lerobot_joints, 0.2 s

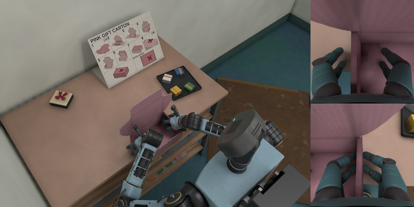R joints 18 19 -40 125 -1 -91 133, 492 -89 834, 70 5 -72, 4 -100 -3, 5, tips 19 -13 129, 19 8 128, -19 8 127, -19 -20 129. L joints 38 30 -49 120 26 -103 147, 479 114 827, 47 3 -88, 3 -100 -2, 84, tips 19 50 131, 19 -50 131, -19 -50 131, -19 51 131. Torso joints 602. Base. Camera -102 502 2072, 46 -39 -79, -63 -78 2
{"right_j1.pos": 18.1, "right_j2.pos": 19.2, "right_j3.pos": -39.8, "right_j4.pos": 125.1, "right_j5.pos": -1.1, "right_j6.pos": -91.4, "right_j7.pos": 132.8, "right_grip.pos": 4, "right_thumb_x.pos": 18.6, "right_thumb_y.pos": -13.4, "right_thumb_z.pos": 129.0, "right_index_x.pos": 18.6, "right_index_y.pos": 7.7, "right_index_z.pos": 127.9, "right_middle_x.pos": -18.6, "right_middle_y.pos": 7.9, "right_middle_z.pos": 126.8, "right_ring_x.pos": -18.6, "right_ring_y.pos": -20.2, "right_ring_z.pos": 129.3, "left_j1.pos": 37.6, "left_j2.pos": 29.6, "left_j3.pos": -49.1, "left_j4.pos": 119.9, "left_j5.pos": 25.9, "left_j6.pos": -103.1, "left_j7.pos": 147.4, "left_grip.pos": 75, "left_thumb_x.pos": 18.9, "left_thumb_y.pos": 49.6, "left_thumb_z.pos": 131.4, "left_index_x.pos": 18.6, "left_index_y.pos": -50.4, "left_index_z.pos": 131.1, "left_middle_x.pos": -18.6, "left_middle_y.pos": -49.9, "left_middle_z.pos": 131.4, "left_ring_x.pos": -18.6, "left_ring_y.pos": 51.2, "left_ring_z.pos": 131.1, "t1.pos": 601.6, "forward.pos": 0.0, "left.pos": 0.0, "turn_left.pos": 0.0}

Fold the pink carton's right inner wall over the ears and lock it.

{"right_j1.pos": 18.3, "right_j2.pos": 19.7, "right_j3.pos": -41.3, "right_j4.pos": 124.1, "right_j5.pos": -2.9, "right_j6.pos": -90.5, "right_j7.pos": 134.0, "right_grip.pos": 0, "right_thumb_x.pos": 18.6, "right_thumb_y.pos": -8.9, "right_thumb_z.pos": 127.0, "right_index_x.pos": 18.6, "right_index_y.pos": 8.6, "right_index_z.pos": 127.8, "right_middle_x.pos": -18.6, "right_middle_y.pos": 9.4, "right_middle_z.pos": 127.8, "right_ring_x.pos": -18.6, "right_ring_y.pos": -21.3, "right_ring_z.pos": 129.2, "left_j1.pos": 38.1, "left_j2.pos": 29.3, "left_j3.pos": -51.0, "left_j4.pos": 118.6, "left_j5.pos": 24.3, "left_j6.pos": -103.6, "left_j7.pos": 146.9, "left_grip.pos": 75, "left_thumb_x.pos": 18.9, "left_thumb_y.pos": 49.1, "left_thumb_z.pos": 131.3, "left_index_x.pos": 18.6, "left_index_y.pos": -50.2, "left_index_z.pos": 131.2, "left_middle_x.pos": -18.6, "left_middle_y.pos": -50.3, "left_middle_z.pos": 131.3, "left_ring_x.pos": -18.6, "left_ring_y.pos": 37.5, "left_ring_z.pos": 133.1, "t1.pos": 600.3, "forward.pos": -0.1, "left.pos": 0.0, "turn_left.pos": 0.0}
